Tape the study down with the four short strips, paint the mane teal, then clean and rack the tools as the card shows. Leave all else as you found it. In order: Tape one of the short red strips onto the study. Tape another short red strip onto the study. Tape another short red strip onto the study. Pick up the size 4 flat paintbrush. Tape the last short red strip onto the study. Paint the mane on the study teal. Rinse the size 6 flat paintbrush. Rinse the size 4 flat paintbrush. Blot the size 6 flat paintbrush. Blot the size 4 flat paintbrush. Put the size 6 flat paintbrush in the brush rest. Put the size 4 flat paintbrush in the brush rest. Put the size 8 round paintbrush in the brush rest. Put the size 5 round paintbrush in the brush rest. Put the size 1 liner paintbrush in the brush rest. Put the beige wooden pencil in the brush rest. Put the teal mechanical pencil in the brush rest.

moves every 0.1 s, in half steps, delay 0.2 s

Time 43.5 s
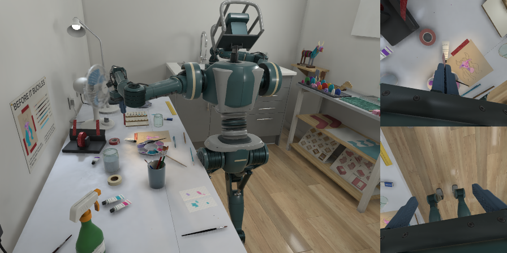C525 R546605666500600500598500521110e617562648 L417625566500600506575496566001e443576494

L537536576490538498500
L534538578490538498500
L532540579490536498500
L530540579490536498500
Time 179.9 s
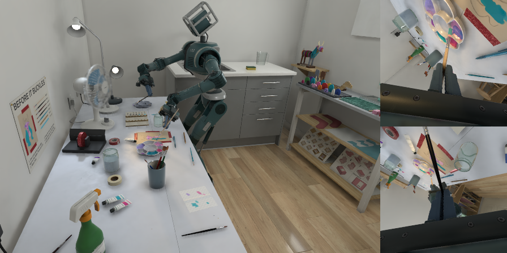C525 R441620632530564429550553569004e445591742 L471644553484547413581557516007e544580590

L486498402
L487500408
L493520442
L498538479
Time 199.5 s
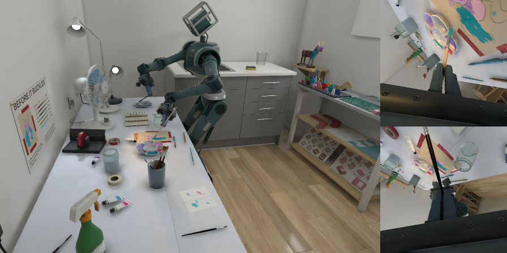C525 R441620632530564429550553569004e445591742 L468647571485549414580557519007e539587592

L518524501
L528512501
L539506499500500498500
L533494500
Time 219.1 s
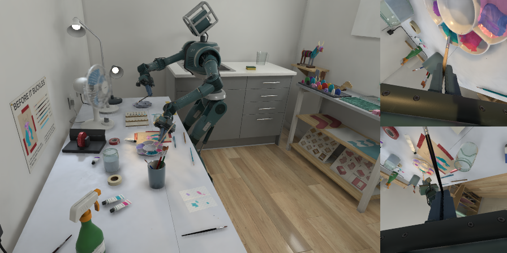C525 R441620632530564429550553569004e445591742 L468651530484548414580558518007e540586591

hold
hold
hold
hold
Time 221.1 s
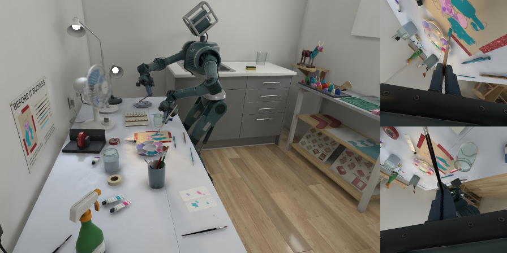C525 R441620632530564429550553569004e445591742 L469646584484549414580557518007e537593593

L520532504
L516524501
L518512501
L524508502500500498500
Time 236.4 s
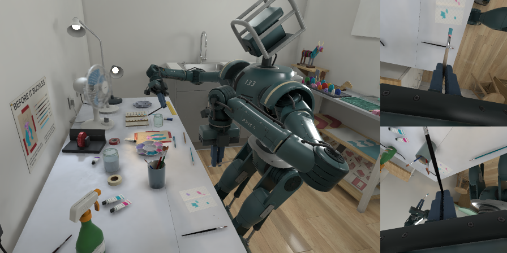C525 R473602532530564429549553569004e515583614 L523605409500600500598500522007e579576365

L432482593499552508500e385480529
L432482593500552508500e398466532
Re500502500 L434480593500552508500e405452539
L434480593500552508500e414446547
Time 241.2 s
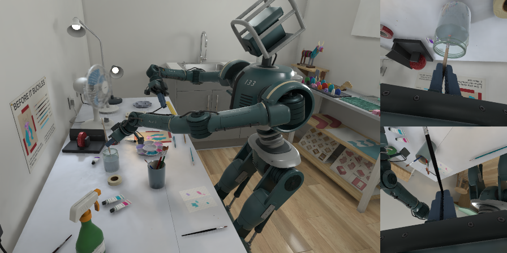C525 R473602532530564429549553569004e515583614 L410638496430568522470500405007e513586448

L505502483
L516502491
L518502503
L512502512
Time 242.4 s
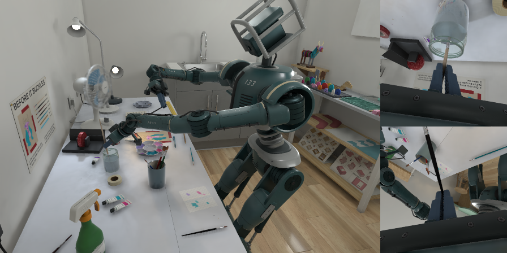C525 R473602532530564429549553569004e515583614 L409639494430568521470500404007e513587445

L512498514e499494494
L501498518
L487498514
L481498503
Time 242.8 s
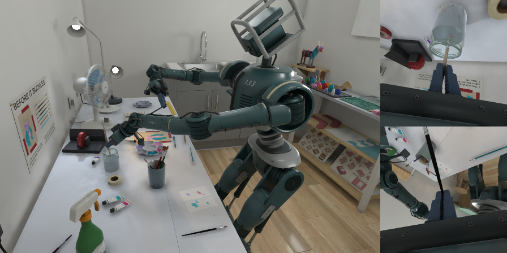C525 R473602532530564429549553569004e515583614 L412638494430568522470500405007e512586443

L487500492
L495500485
L505502483
L516502491
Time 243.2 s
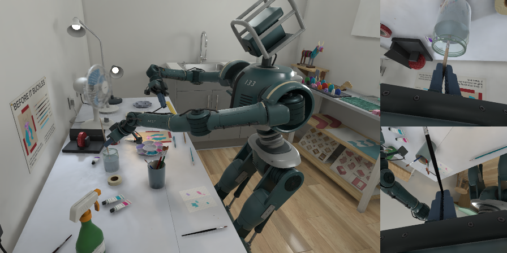C525 R473602532530564429549553569004e515583614 L409638494430568521470500404007e512586447

L518502503
L512502514
L499504518
L487504514
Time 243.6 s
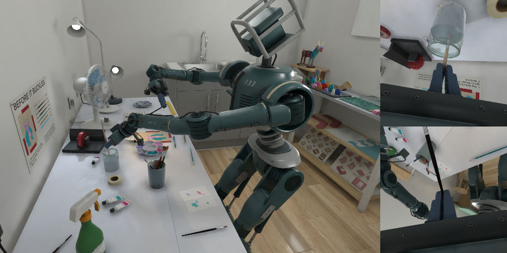C525 R473602532530564429549553569004e515583614 L412638494430568522470500405007e512586442

L484502501
L485502491
L495500485
L507500483
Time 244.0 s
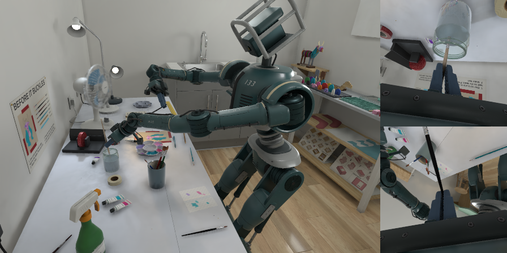C525 R473602532530564429549553569004e515583614 L409639495430568521470500404007e513586448

L516498491
L518498503
L510498514
L501498518
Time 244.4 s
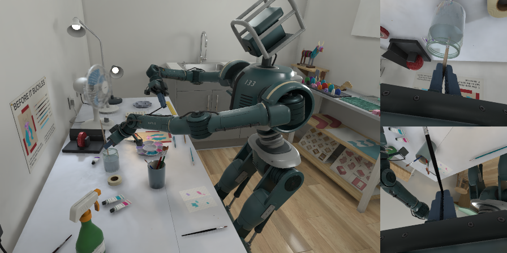C525 R473602532530564429549553569004e515583614 L411639493430568522470500405007e512586442

hold
L499500506
hold
hold
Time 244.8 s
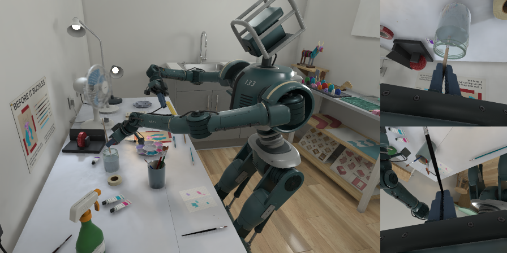C525 R473602532530564429549553569004e515583614 L412639496430568521470500404007e512586444

R466522484510522490500 L495480495
R431544467522542480500 L491458492502500500500
R414556457525552476500 L487440493
R414556457524556478500 L491434496
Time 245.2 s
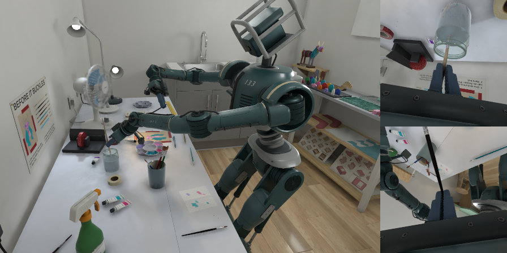C525 R468605530527566429559547566004e512585610 L411636495430568522470500404007e512584443

R416554460522558478500 L494428501
R414552459518558479500 L494430497e493458495
R414554459516558479500 L500450469
R414554461516560481500 L508472438
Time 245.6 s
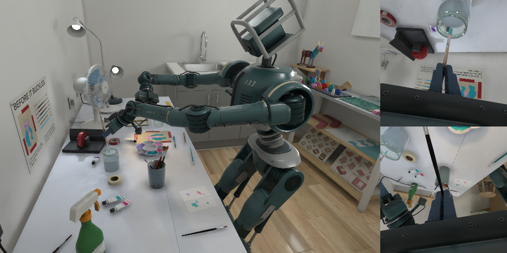C525 R450617522511574433587525542004e503587600 L409622495430568522471501404007e511577442

R414554459516562481500 L515492411
R414554461514562482500 L521500400500500500500
R414554461509562483500 L531506400
R419548464507558487500 L544506407
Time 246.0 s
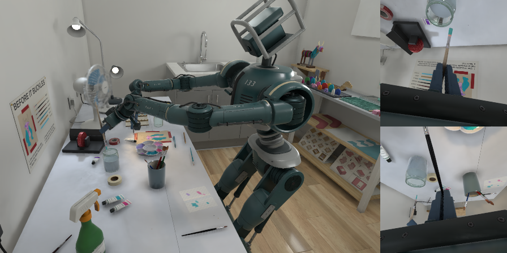C525 R432628513496580440600508503004e495589587 L411616481430568522471500404007e513575424

R449530478505538493500 L557506415498500498500e541494400
R481512492 L568506419
L577504425
L581508426499500496500
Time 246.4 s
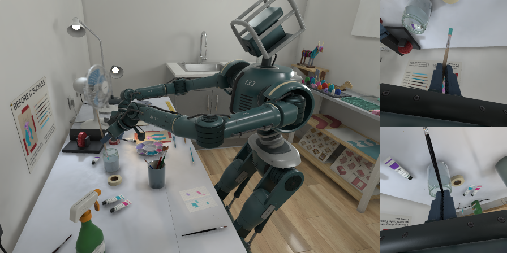C525 R419636507484584447596500471004e491589577 L421618461430568521471500404007e521575402

L581508428499500494500
L582508430499502494500
L586508433496502489500
L591510436493500480500
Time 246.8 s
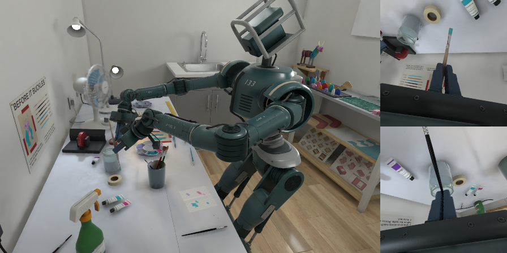C525 R419636507484584448596500471004e491589577 L438619446432570521471500404007e536574384

L595510440493500472500
L600510446490500466500
L607510451487502459500
L610510456485502452500e532472480
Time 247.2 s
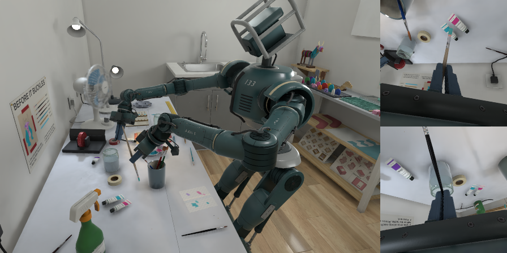C525 R419636507484583447596500471004e491589577 L455620434440578518471500404007e546572376

Re500500500 L612510456483502448500e525472486
L614508456484500446500e520476492
L616508457484500446500
L607504459485500450500
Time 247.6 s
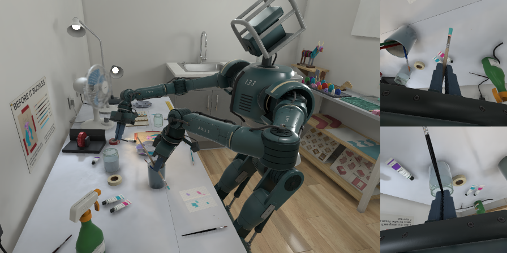C525 R419637508484584448596500471004e491590577 L481622423472596509470500404007e556566371

L568502474490502468500
L527500489
L502500498499500496500
hold
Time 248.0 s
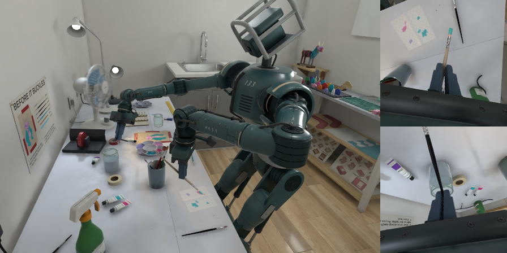C525 R419636507483583448596500471004e491590577 L499623416499600501470500405007e559565370

R498492498496500501500
R494450487474500507500 L500500500
R490404478451500513500
R491378474440500517500
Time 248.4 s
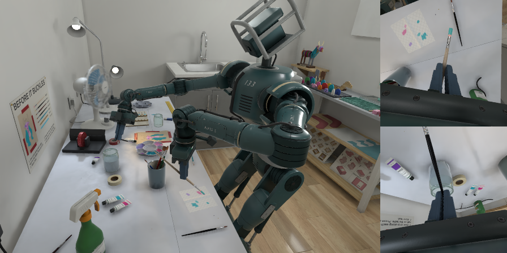C525 R419635507483582445596500471004e492590578 L499623416500600500471500404007e559565370

R489378471437500519500
R481392462437500519500
R475412450437500519500
R469452437444500516500
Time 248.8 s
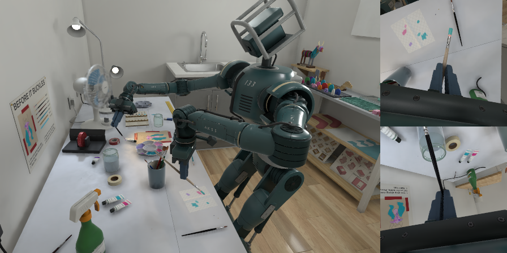C525 R417610501474549417596500471004e495594583 L499623416500600500471500404007e559565370

R469492437455502514500
R481532460472502507500
R494554489
R501562504
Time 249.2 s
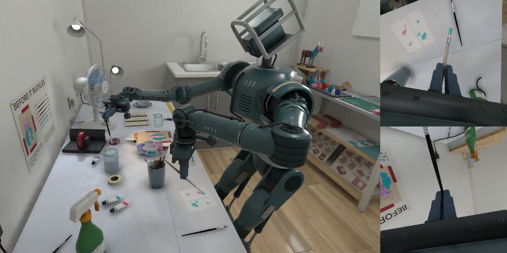C525 R411603489471513405596500471004e495604570 L499623416500600500471500404007e559565370

R503564507
R503564505
R501560506
R493538505
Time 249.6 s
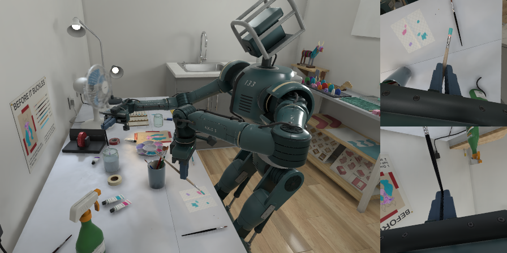C525 R411616490471511405596499470004e497609567 L499623416500600500471500404007e559565370

R488514500
R496498491
R507498487
R515498495
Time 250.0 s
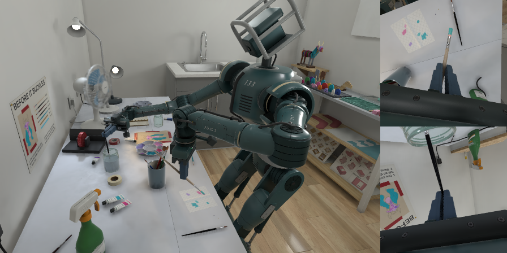C525 R409622490471511405596499471004e497609564 L499623416500600500471500404007e559565370

R517498505
R510498514
R499500518
R490500512
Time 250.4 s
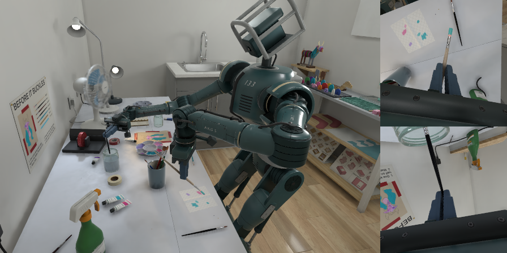C525 R412622490471512405596499470004e499611567 L499623416500600500471500404007e559565370

R481500503
R486502489
R495502481
R507502483
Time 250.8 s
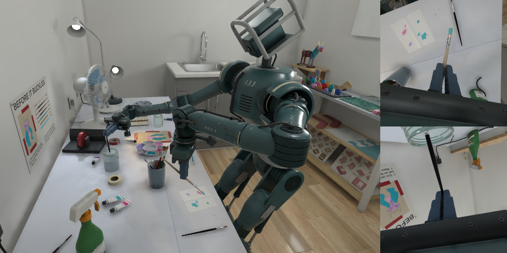C525 R410622492471511405596499471004e497609565 L499623416500600500471500404007e559565370

R516502493
R517504507
R512504514
R499502518
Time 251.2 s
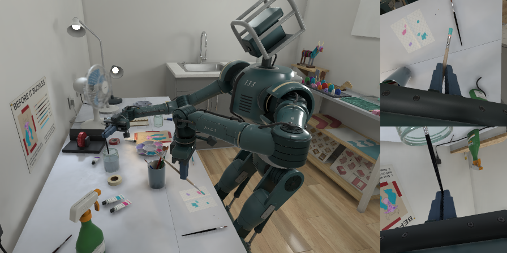C525 R412623489471512405596499471004e499611566 L499623416500600500471500404007e559565370

R487500514
R482498501
R486498487
R495498483
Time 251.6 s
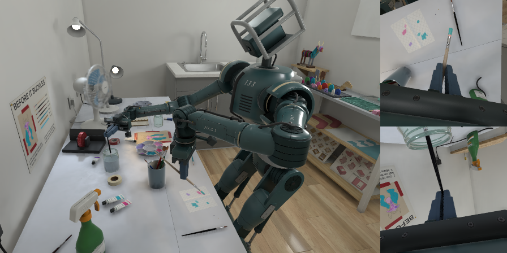C525 R411623492471511405596499471004e498610566 L499623416500600500471500404007e559565370

R507498483
R516498493
R517498505
R509498516
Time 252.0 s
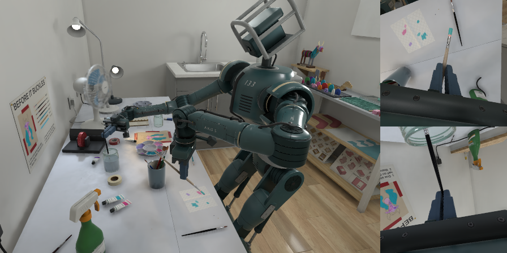C525 R411622489471511405596499471004e498610565 L499623416500600500471500404007e559565370

R499498518
R490498512
R482498501
R486500489
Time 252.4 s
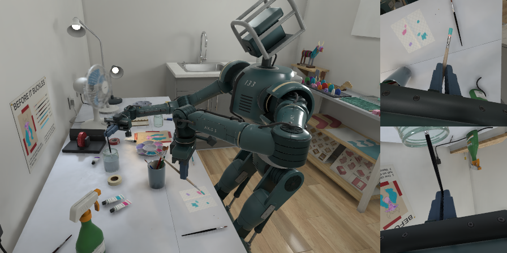C525 R412622492471511405596499471004e498611567 L499623416500600500471500404007e559565370

R495500483
R507502485
R516502491
R517502505
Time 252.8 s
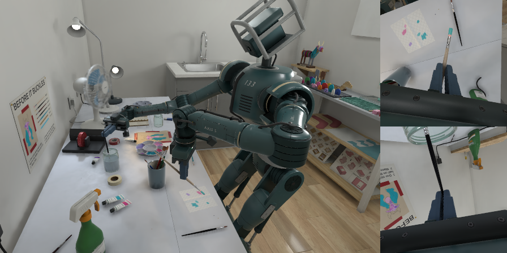C525 R410622489471511405596499471004e497610564 L499623416500600500471500404007e559565370

R512502514
R499502518
R487504514
R482502501
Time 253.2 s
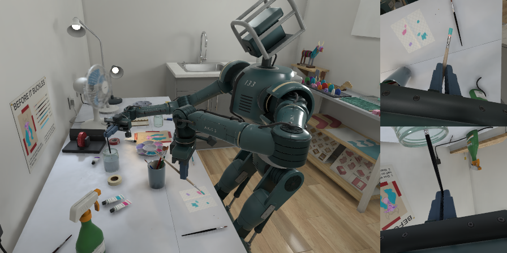C525 R412623491471512405596499470004e499611568 L499623416500600500471500404007e559565370

R486502489
R497498483
R509500483
R516500493
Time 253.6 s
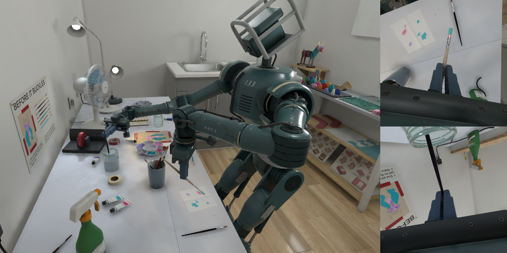C525 R409623491471511405596499471004e497609564 L499623416500600500471500404007e559565370

R517500505
R510498514
R501498518
R497498514
